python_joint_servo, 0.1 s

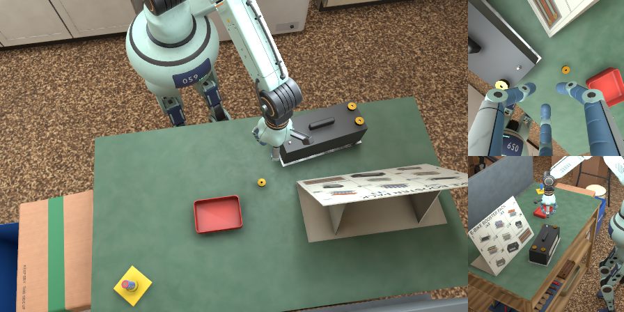R joints -5 31 97 0 47 93, 521 49 157, 1 0 -100, 4 -100 0, 39, tips 0 -27 147, 24 14 147, -24 13 146. Torso joints 321. Base. Camera 850 -241 1097, -35 18 -92, 51 86 -3
arm.servo_j([-0.094, 0.544, 1.694, -0.008, 0.827, 1.632])
arm.gripper.move(0.039)
arm.move_thumb(0.000, -0.027, 0.147)
arm.move_index(0.024, 0.014, 0.147)
arm.move_middle(-0.024, 0.013, 0.146)
torso.move(0.321)
base.move(0.000, 0.000, 0.000)

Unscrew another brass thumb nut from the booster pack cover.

arm.servo_j([-0.164, 0.507, 1.766, -0.004, 0.800, 2.169])
arm.move_thumb(0.000, -0.028, 0.147)
arm.move_index(0.024, 0.014, 0.146)
arm.move_middle(-0.024, 0.013, 0.147)
